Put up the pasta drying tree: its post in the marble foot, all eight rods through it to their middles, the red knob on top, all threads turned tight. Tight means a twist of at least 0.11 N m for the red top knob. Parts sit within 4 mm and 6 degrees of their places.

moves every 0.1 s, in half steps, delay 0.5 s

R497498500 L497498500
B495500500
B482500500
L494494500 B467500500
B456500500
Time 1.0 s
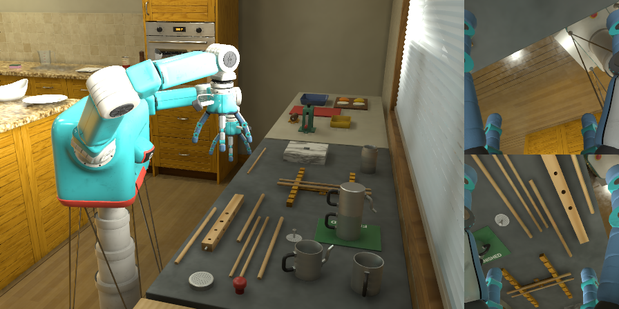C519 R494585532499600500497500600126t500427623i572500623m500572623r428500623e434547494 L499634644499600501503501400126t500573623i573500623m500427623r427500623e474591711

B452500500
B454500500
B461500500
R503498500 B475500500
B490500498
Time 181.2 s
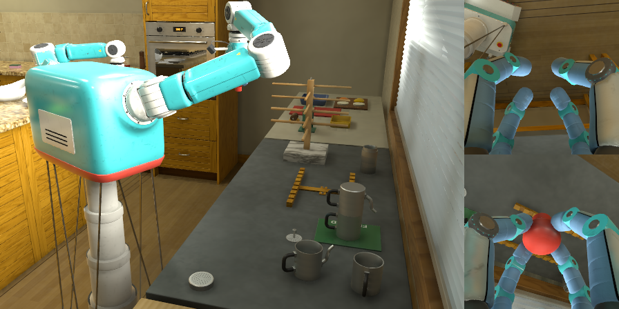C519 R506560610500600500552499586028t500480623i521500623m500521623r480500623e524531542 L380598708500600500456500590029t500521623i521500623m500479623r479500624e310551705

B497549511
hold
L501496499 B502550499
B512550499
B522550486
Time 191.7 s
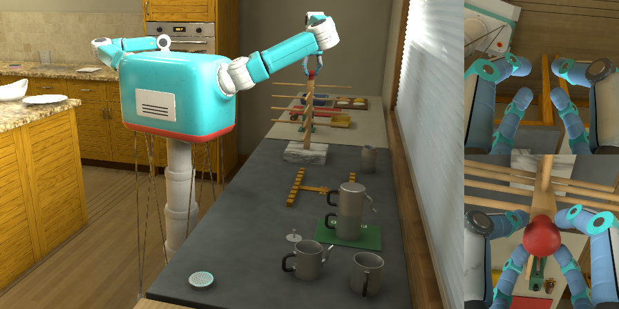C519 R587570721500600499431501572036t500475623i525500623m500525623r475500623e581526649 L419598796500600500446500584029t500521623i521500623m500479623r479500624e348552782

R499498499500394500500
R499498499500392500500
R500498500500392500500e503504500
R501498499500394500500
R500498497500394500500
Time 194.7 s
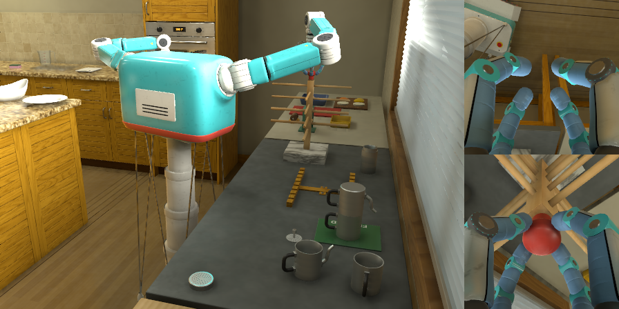C519 R586570721499600499520501598028t500479623i521500623m500521623r479500623e586538652 L419598796500600500446500584029t500521623i521500623m500479623r479500624e348552782

R500496497501606499500
R500496497501608499500
R499498499500608500500e496488496
R499498499500608500500
R499496499500608500500
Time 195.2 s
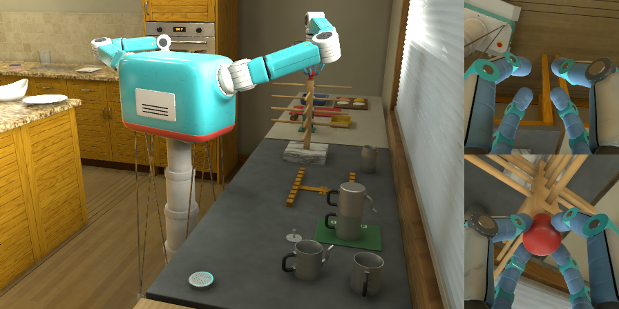C519 R586570721499600499556502583028t500480622i521500623m500521622r480500623e585537652 L419598796500600500446500584029t500521623i521500623m500479623r479500624e348552782

R499498499500608500500
R500498497501608499500
R500496497501608499500
R499498499500610500500e496488498
R499498499500608500500
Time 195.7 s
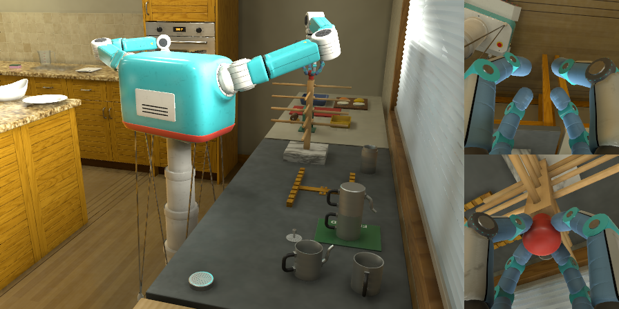C519 R586570721500600499600500495028t500480622i521500623m500521622r480500623e584534651 L419598796500600500446500584029t500521623i521500623m500479623r479500624e348552782

R499498499500608500500
R499498499500608500500
R500498497500608500500
R500498497500608500500e496488498
R497498500500608500500
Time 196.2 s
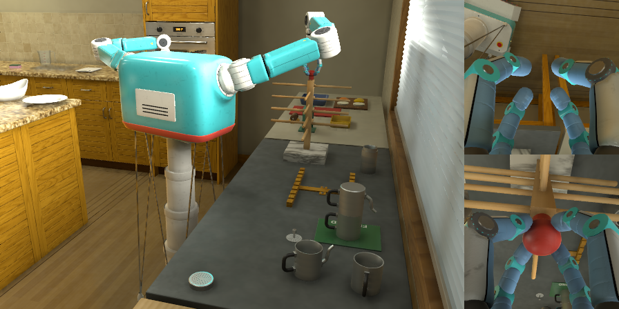C519 R586570721500600499547499412028t500480622i521500623m500521623r480500623e584533651 L419598796500600500446500584029t500521623i521500623m500479623r479500624e348552782

R497498500500608500500
R499498499500608500500 L499498499
R499498499500610500500
R499498499499610499500e494488500
R499498499499608499500
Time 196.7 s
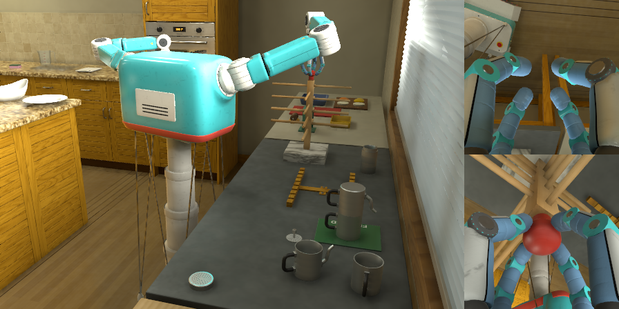C519 R587570721499600499449499414028t500480622i521500623m500521623r480500623e583530650 L419598796500600500446500584029t500521623i521500623m500479623r479500624e348552782

R499498499500606500500
R499498499500608500500
R500498497500608500500
R499498499500608500500e494486497
R500498500500604500500t500509496i486500494m501487494r513500494
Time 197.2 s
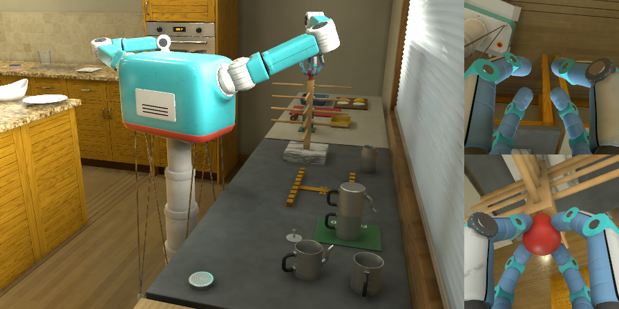C519 R586570721500600499400500500028t500480622i521500623m500521622r480500623e582528650 L419598796500600500446500584029t500521623i521500623m500479623r479500624e348552782

R499498499500570500500t500504499i494500498m500494498r506500498
Rt500499500i501500500m500501500r499500500
R499498499500500500500t500498500i502500500m500502500r498500500
R499498499500488500500t500497500i503500500m500503500r497500500
R500498500500456500500
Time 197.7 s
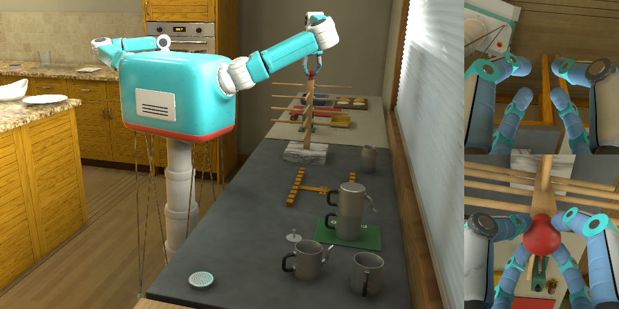C519 R586570721500600499448501585028t500480622i521500623m500521622r480500623e581525650 L419598796500600500446500584029t500521623i521500623m500479623r479500624e348552782

R501498499500418500500
R500498497500398500500t500499500i501500500r499500500
R499496499500394500500t500499500i501500500m500501500r499500500
R499496499500394500500t500499500i501500500r499500500
R499498499500394500500t500499500i501500500r499500500e501504499
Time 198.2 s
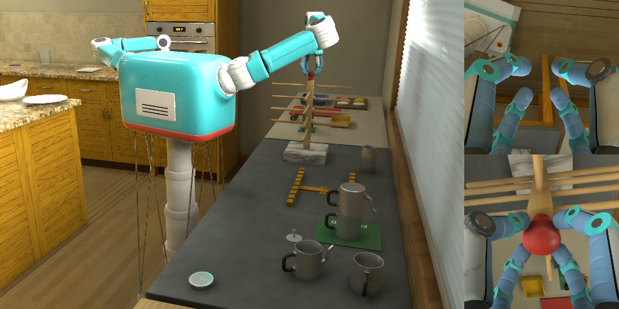C519 R586570721499600499459501591033t500477623i523500623m500524623r477500623e581525650 L419598796500600500446500584029t500521623i521500623m500479623r479500624e348552782

R499498499500392500500
R499496499501394501500t500499500
R499498499500394500500
R500498497500394500500
R499496499500394500500
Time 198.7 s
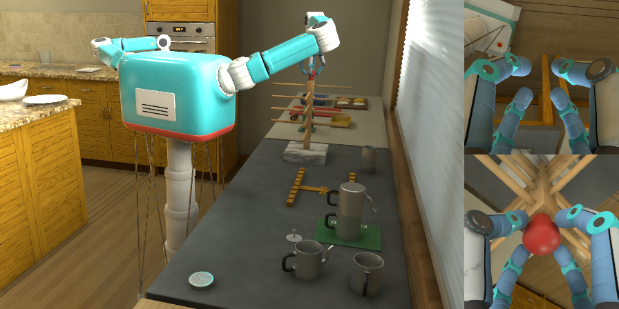C519 R587570721500600499402500519036t500475623i525500623m500525623r475500623e582528650 L419598796500600500446500584029t500521623i521500623m500479623r479500624e348552782

R499496499500394500500e501504501
R499498499500394500500
R499498499500392500500
R499498499500394500500
R499496499500394500500
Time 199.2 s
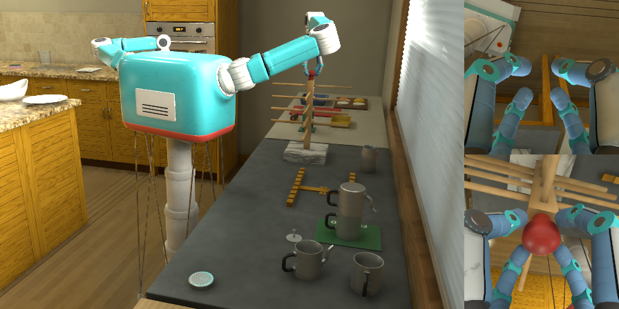C519 R586570721500600499432499427037t500474623i525500623m500525623r475500623e583530650 L419598796500600500446500584029t500521623i521500623m500479623r479500624e348552782

R500498497500394500500e501504501
R499498499500394500500
R499496499500394500500
R500496500500394500500
R501498499499394501500
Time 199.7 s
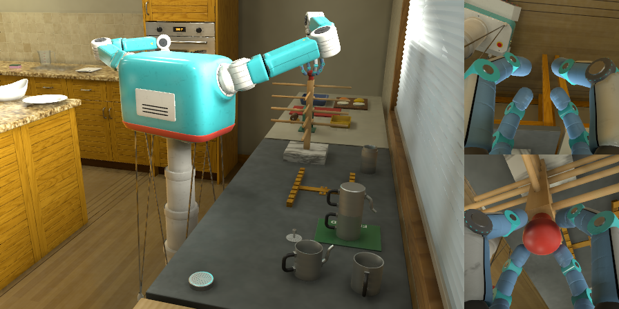C519 R586570721500600499526499404037t500474623i525500623m500525623r475500623e584532651 L419598796500600500446500584029t500521623i521500623m500479623r479500624e348552782

R500498497499394501500
R499498499500392500500e501502499
R499496499500392500500
R499496499500394500500
R499498499500394500500t500502500i498500500m500498500r502500500
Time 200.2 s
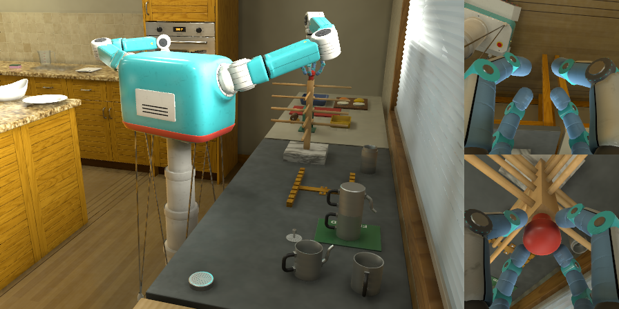C519 R586570721500600499596500471037t500474623i525500623m500525623r475500623e584534651 L419598796500600500446500584029t500521623i521500623m500479623r479500624e348552782

R499498499500394500500t500505500i495500500m500496500r505500500
R499498499500396500500
R499498499500426500500t500505500i495500500m500496500r505500500
R499498499500466500500t500501500i499500500m500495500r501500500
Rt500503499i494500498m500495498r506500498
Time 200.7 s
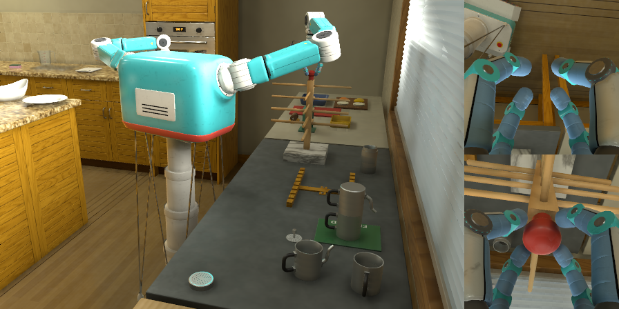C519 R586570721500600499575501566037t500474623i525500623m500525623r475500623e585536652 L419598796500600500446500584029t500521623i521500623m500479623r479500624e348552782

R499498499500498500500t500507497i488500495m500489495r512500495
Rt500512495i482500492m500484492r518500492
Rt500511495i483500492r517500492
R500498497500504500500i484500492
R500498497500536500500e497492497
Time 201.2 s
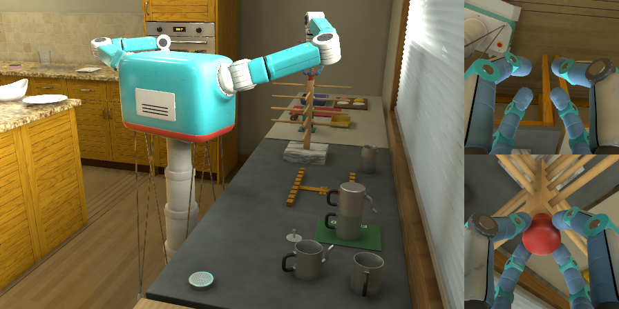C519 R586570721500600499520501598030t500478623i522500624m500522624r478500624e586538652 L419598796500600500446500584029t500521623i521500623m500479623r479500624e348552782

R500498500500580500500
R499498499500604500500
R499498499500606500500
R499498499500608500500
R499498499501608499500e497490494
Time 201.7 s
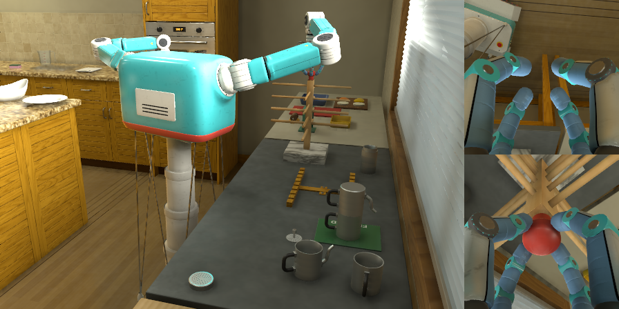C519 R586570721500600499524501597027t500480623i520500623m500521623r479500623e586538652 L419598796500600500446500584029t500521623i521500623m500479623r479500624e348552782

R500498497501608499500
R500498497500610500500
R500498497500610500500
R499498499500608500500e496488496
R499498499500608500500
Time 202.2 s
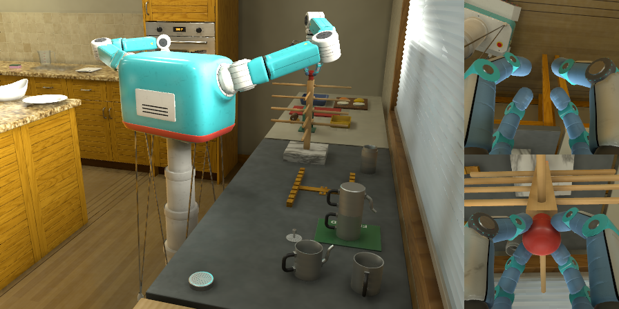C519 R586570721499600499593501535027t500480623i520500623m500521622r479500623e585536652 L419598796500600500446500584029t500521623i521500623m500479623r479500624e348552782

R500498497501608499500
R500498497501608499500
R499498499500608500500
R499498499500608500500e496488498
R499498499500608500500
